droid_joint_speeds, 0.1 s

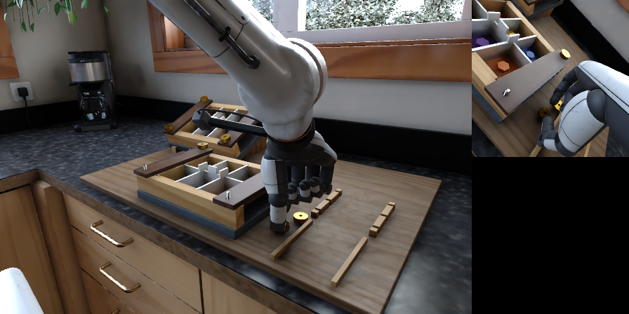R joints 23 6 125 43 40 -100, 551 -81 40, 0 1 -100, 91 43 0, 15, tips 24 41 155, 24 92 157, 9 62 105, -14 57 94, -30 55 85. Torso joints 520. Base. Camera 147 -382 334, 65 68 -33, 71 -70 -3

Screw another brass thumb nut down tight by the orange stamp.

[-0.01, 0.09, 0.04, 0.18, -0.09, -0.15, 0.89, 0.000, 0.000, 0.000, 0.000, 0.000, 0.000, 0.000, 0.000, 0.000, 0.000, 0.000, 0.000, 0.000, 0.000, 0.000, 0.000, 0.000, 0.000, 0.00]
